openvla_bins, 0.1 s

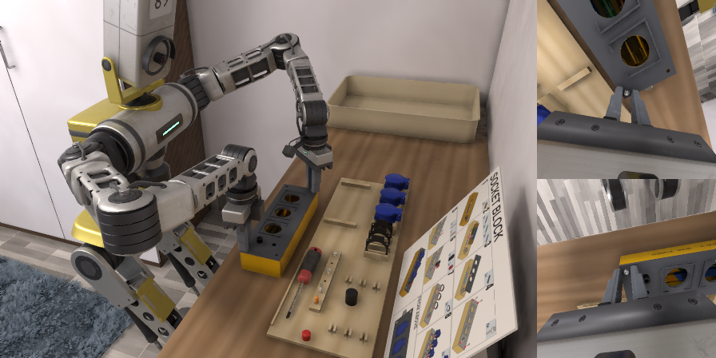R -51 142 1003, 4 86 51, 32 -50 81, 16. L 120 18 1199, 4 86 51, -43 -45 78, 16. Base. Camera 707, -4 -86 -51

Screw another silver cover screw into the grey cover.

128 128 128 127 93 107 38 128 129 128 127 92 106 36 128 128 128
